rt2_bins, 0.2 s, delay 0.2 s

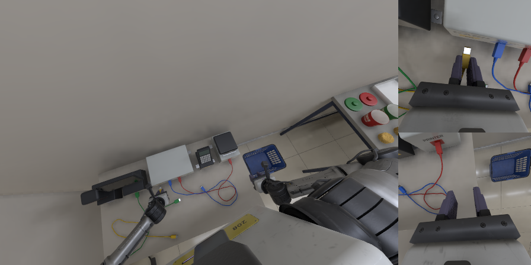R 95 -315 161, 42 -7 -91, -16 -99 0, 36. L 269 197 59, 42 -6 -91, -15 -99 0, 14. Camera 209 -26 926, 32 -17 -93, -47 -88 0

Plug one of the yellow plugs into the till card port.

0 128 128 128 128 128 128 158 128 128 128 128 128 128 255
